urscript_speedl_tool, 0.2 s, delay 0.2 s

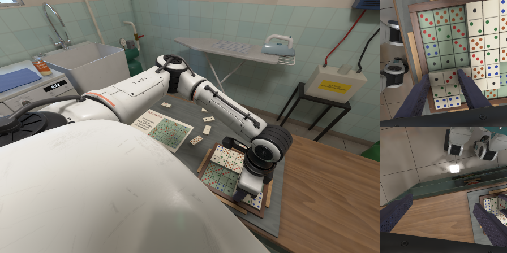R 314 264 -56, 0 100 0, -66 0 75, 128. L 169 490 178, 1 100 1, 48 -1 88, 58. Base. Head 49 46. Camera 535, 0 72 69, 100 0 0

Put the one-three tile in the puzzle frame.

speedl(in_tool([0.000, 0.000, 0.000, 0.00, 0.00, 0.00]), a=5) # right
rq_move(0) # right
speedl(in_tool([-0.001, -0.002, 0.004, -0.15, 0.01, 0.00]), a=5) # left
rq_move(109) # left
set_base([0.000, 0.000, 0.00])
set_head([0.00, 0.00])
